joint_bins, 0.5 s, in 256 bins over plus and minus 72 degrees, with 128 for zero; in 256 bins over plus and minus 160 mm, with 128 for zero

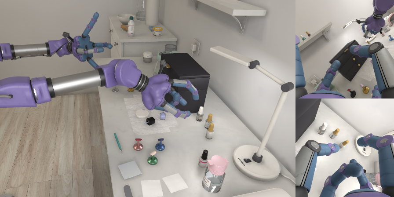R joints 36 9 58 -7 -47 136, 888 -452 135, 78 -36 -52, -44 -90 -4, 45, tips 0 -32 179, 55 0 179, 0 33 179, 26 0 113. L joints 23 -5 65 118 -66 11, 753 -9 230, 54 -82 19, -84 -54 5, 43, tips 0 32 179, 145 0 159, 0 -31 179, -145 0 158. Camera 387 -989 608, 45 72 -53, 86 -50 6

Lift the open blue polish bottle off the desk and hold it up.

140 113 116 146 89 129 58 128 128 128 128 128 128 128 128 128 128 128 128 141 125 90 169 108 97 58 128 128 128 128 128 127 128 128 128 128 128 128
